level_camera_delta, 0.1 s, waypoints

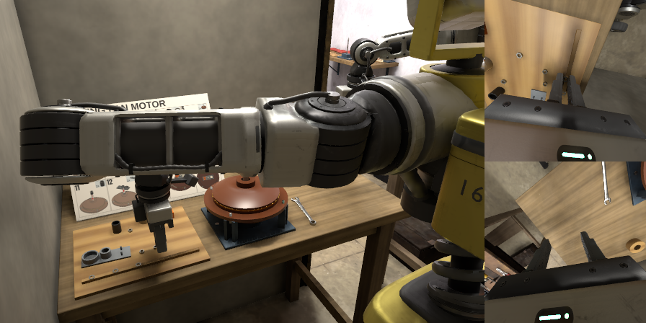R 302 344 924, 0 100 0, -99 0 -10, 58. L -182 493 632, 0 100 0, 38 0 -92, 11. Base. Camera 542, 0 42 91, 100 1 0

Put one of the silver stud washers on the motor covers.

R500500500500499500500 L546459594500543500497 B500500500
